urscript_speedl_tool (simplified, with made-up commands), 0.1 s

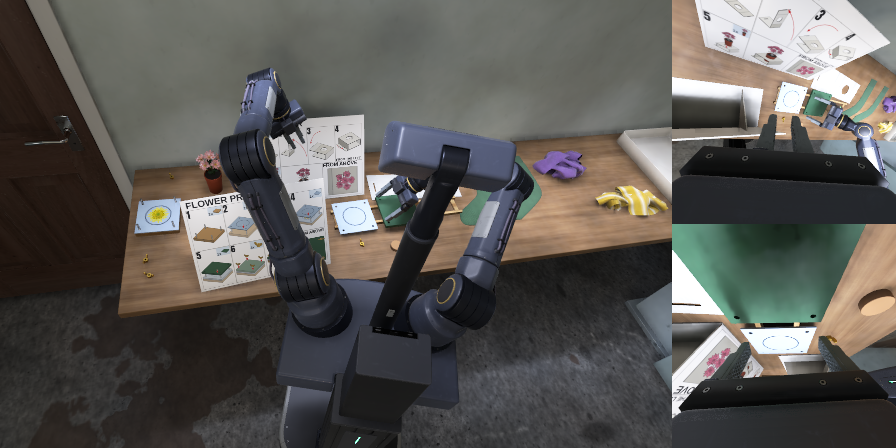R 272 1102 932, -62 78 -12, 26 6 -96, 98. L -42 820 924, 37 92 13, 83 -39 40, 20. Base. Camera 1172, 7 79 60, 100 -9 0

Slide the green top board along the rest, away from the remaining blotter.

right: speedl(in_tool([-0.018, -0.034, 0.039, -0.04, -0.06, 0.19]), a=5)
right: rq_move(28)
left: speedl(in_tool([-0.042, 0.145, -0.010, -0.09, -0.16, 0.64]), a=5)
left: rq_move(208)
set_base([0.000, 0.000, 0.00])
